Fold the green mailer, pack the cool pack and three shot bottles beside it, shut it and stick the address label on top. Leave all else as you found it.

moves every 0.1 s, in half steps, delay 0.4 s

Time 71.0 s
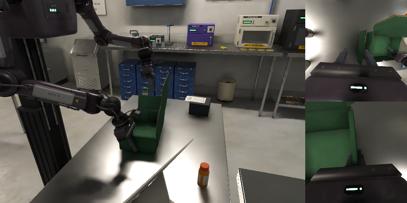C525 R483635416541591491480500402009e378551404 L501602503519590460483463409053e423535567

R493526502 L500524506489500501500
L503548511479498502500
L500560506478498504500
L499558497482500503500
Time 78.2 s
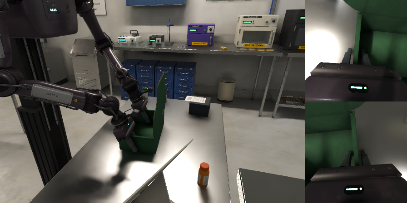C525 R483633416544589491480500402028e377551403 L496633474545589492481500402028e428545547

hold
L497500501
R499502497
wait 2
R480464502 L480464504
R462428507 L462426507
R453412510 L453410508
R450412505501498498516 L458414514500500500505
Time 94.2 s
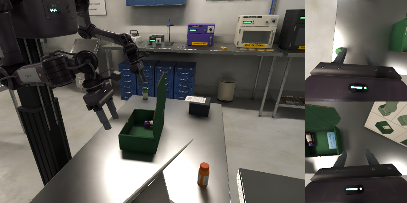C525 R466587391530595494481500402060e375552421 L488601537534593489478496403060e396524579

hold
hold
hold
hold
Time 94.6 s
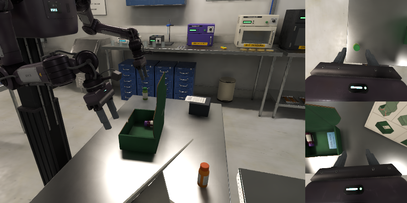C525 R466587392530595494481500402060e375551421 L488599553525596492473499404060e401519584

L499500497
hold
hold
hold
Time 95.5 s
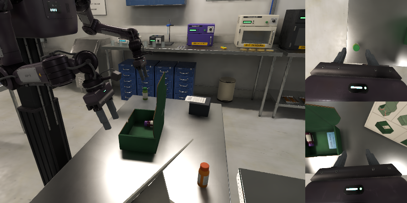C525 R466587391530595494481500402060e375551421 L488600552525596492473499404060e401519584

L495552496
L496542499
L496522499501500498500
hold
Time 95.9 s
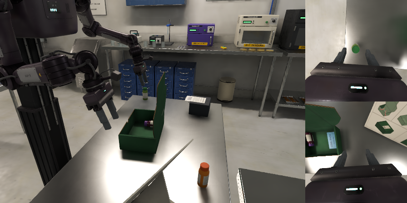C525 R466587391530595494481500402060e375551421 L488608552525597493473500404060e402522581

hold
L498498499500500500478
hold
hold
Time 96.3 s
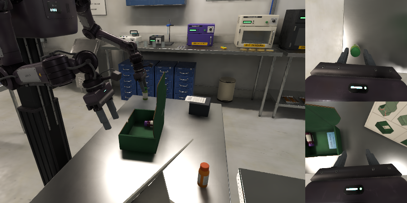C525 R466587391530595494481500402060e375551421 L488619551525597493473500404046e402525579

hold
hold
hold
L499492497
L497460495
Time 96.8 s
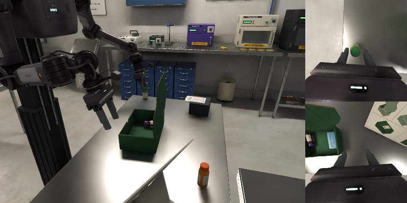C525 R466587391530595494481500402060e375551421 L488619551525597493473500404046e402525579

L499428491501500498500
L496428472499500496500
L496444446499498491500
L497456422500498487500
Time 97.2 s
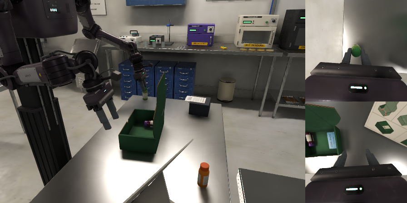C525 R466587391530595494481500402060e375551421 L488619551525597493473500404028e402525579

L499462403498498485500
L499466395497498482500
L498466392497498482500e500522481
L500470393497498484500e512522483
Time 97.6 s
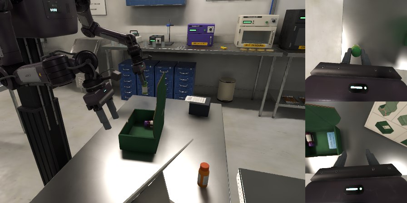C525 R466587391530595494481500402060e375551421 L487605545529596492474500404028e399523581

L501478391497498484500e524520484
L503484390496498486500e542518486
L503490390496496486500
L506494389496496486500
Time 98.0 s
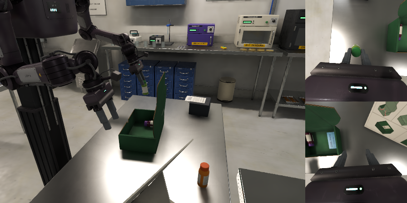C525 R466587391530595494481500402060e375552421 L488598523540591492475502403028e397527577

L505498390495498488500
L503498392495498488500
L500500393495498488500
L500500399497498491500
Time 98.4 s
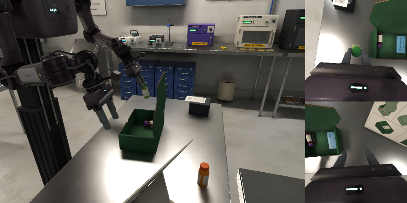C525 R466587391530595494481500402060e375552421 L489594498550586491478502402028e407532574

L496502405497500495500
L495504410
L494504419498500499500
L494502452
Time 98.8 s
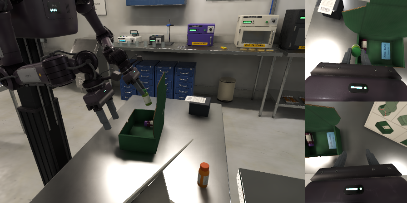C525 R466587391530595494481500402060e375552421 L490594475557581490480501402028e428536563

L496498486
L497498501
hold
hold
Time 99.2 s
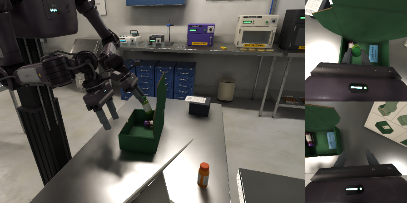C525 R466587391530595494481500402060e375552421 L490595455559580489481501402028e439541546

hold
L516534497
L531570495e476518478
L533582496
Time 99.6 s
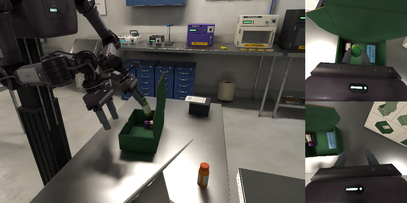C525 R466587391530595494481500402060e375552421 L490595453559580489481500402028e440541544

L531576495
L518562497
L502546501
L479532506501502509500
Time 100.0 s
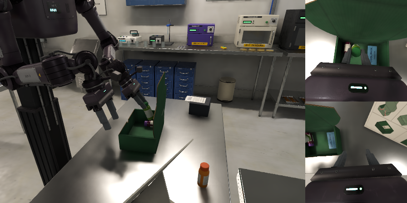C525 R466587391530595494481500402060e375552421 L494603452559580489481501402028e437543542

L460526508502500520500
L457534510505500525500
L468548509507500525500
L485560508506500527500
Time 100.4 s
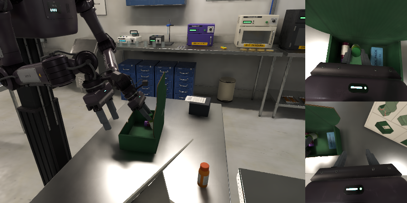C525 R466587391530595494481500402060e375552421 L498617451559580489481500402028e434546536

L493554502505500525510
L493534502502500515500
hold
L492508504501502503500
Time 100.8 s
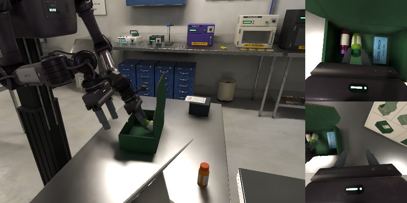C525 R466587391530595494481500402060e375552421 L491625453546588491481500402028e428548535

hold
hold
R503496499501500498500 L497492501
R529482486502498488500 L486460504
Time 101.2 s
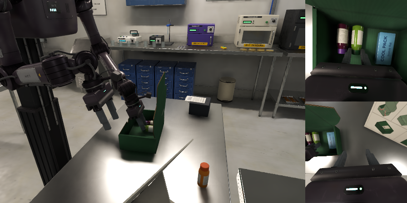C525 R466587391530595494481500402060e375551421 L490631453536593492481499402030e426549530

R559466472505496478500 L477426507
R574460465506496473500e549502465 L481412507
R571462468506496475500 L489418509500500500503
R543476478503498484500 L489434522
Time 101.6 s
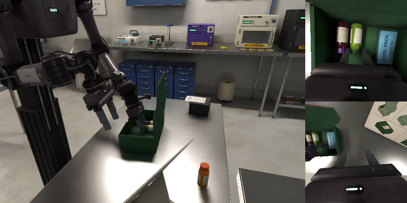C525 R466587391531595494481500402060e375552421 L490632453535593493480500402038e425550530

R513490493 L483450541501500498508
L478460564
R494496505498500499500 L472464581499498497513
L469468587499498496500
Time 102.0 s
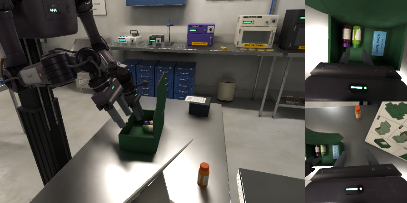C525 R481579384547588499484507401060e384552415 L486615455535593493480500402038e423549537

L471468585501500496505
L472468583501500498500e447464567
L470470583499500497504e440458563
R498498499 L470468583499500496500e432454556
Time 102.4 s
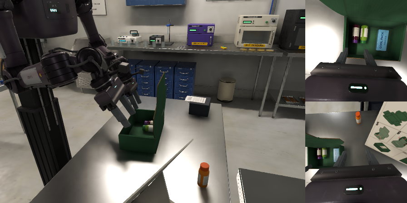C525 R483578383550587500485508401060e384552413 L482605467536593492480500402051e416546550

L471470579e432456544
L483482549e457472522
Le488492505
L500500500
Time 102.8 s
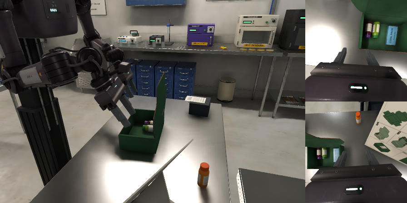C525 R483578383549587499485508401060e383552413 L475598486539592492480500402060e404538566

hold
hold
hold
L496498501
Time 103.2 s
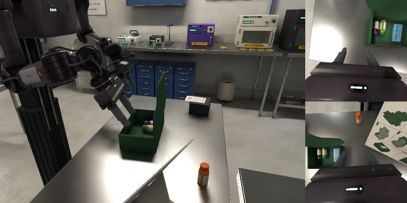C525 R483578383550587499485508401060e384552413 L471594497540591492480500402060e394531572

R496498501 L496498501
hold
hold
B501499501
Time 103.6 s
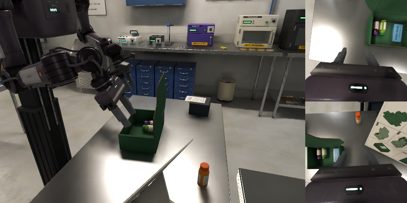C525 R483578383549587499485508401060e383552413 L472594497540591492480500402060e395531572

B508496504
B520491511
B532485518
L506502494 B539482522
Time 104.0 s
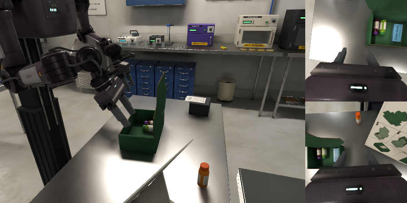C525 R483578383549587499485508401060e383552413 L471594497540591492480500402060e395531572

B541481522
B537484520
B527488515
R487492508 B512494507
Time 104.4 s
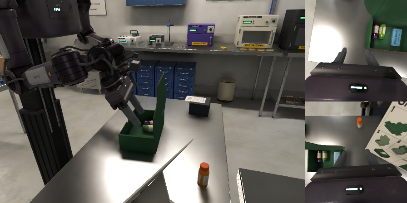C525 R494577381550587501489507401060e392552407 L478594494540591493484500401060e398531567

hold
hold
hold
hold
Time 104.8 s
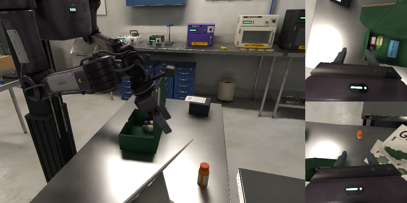C525 R513579376549587504494508401060e409552398 L491595488540592496490500401060e406531557

hold
hold
hold
hold
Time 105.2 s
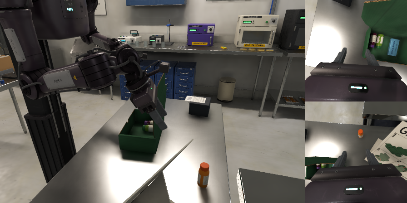C525 R510577378550587504494508400060e409552398 L488594490541591496490500401060e406530558

hold
R533500508490506499500
R569504513482512498500
R577522508482512503500
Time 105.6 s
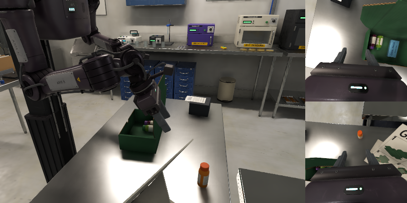C525 R512578377549587504494508400060e410552397 L490594489540591496490500401060e406531557

R578534497487512508500
R574546485496510513500
R564556476505506518500
R555562471509504524500
